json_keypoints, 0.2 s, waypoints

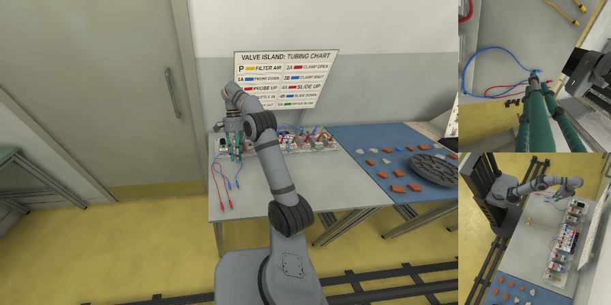R 521 82 107, -45 -5 -89, -36 -90 23, 28. Base. Head -5 44. Camera 22 162 635, 72 -6 -69, -9 -100 0
{"arm": {"points": [575.3, 87.4, 213.7, 529.5, 103.4, 101.4, 512.3, 60.5, 112.3]}, "base": [0.0, 0.0, 0.000], "head": [-0.086, 0.767]}

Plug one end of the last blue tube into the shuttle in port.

{"arm": {"points": [571.2, 123.2, 188.9, 514.6, 137.8, 81.4, 499.0, 94.8, 94.3]}, "base": [0.0, -0.1, 0.000]}
